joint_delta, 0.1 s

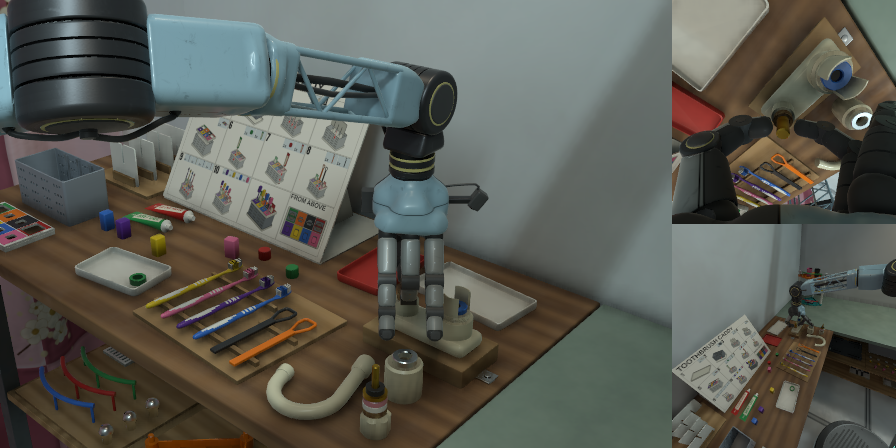R joints 45 74 67 78 111 -72 -38, 845 -154 84, 0 -1 -100, -43 -90 1, 26, tips 0 -26 158, 30 121 161, 0 23 159, -30 120 161. Torso joints 551. Camera 347 -1058 683, 36 83 -44, 92 -40 0

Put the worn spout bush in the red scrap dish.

R500502498501498503501501t500501500i500505496m500501500r500504496
